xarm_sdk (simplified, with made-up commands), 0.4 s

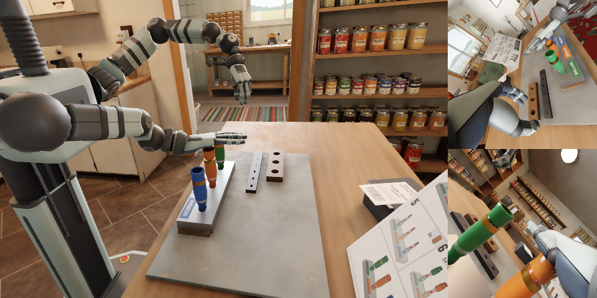R 551 27 120, 53 19 -83, 79 24 56, 25, tips 47 87 63, 22 120 81, 4 129 86, -14 119 86. L 567 273 218, 0 0 -100, -56 83 0, 39, tips 12 -13 104, 20 -65 105, 5 -65 105, -9 -34 55. Base. Camera 714 -567 460, -23 86 -45, 97 22 -8
right.set_servo_cartesian([550.8, 27.2, 120.2, 145.6, -1.1, 107.9])
right.set_gripper_position(261)
right.move_thumb(46.9, 87.1, 62.7)
right.move_index(22.1, 120.1, 81.1)
right.move_middle(4.0, 128.8, 85.9)
right.move_ring(-14.2, 118.9, 85.5)
left.set_servo_cartesian([566.8, 273.5, 217.9, 179.9, 0.1, -145.8])
left.set_gripper_position(414)
left.move_thumb(12.3, -13.2, 104.2)
left.move_index(19.9, -64.8, 104.9)
left.move_middle(5.1, -65.3, 105.0)
left.move_ring(-8.5, -33.9, 55.4)
base.move(0.0, 0.0, 0.0)

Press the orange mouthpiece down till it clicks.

right.set_servo_cartesian([551.1, 28.0, 109.0, 145.6, -1.1, 108.0])
right.set_gripper_position(260)
right.move_thumb(47.1, 87.4, 62.6)
right.move_middle(4.1, 128.8, 86.0)
right.move_ring(-14.4, 121.4, 82.0)
left.set_servo_cartesian([566.8, 274.0, 217.5, 179.9, 0.1, -145.8])
left.set_gripper_position(418)
left.move_thumb(11.9, -12.8, 104.2)
left.move_index(19.9, -65.0, 104.9)
left.move_middle(5.2, -65.5, 105.0)
left.move_ring(-8.5, -34.3, 55.1)
base.move(0.1, 0.0, 0.0)
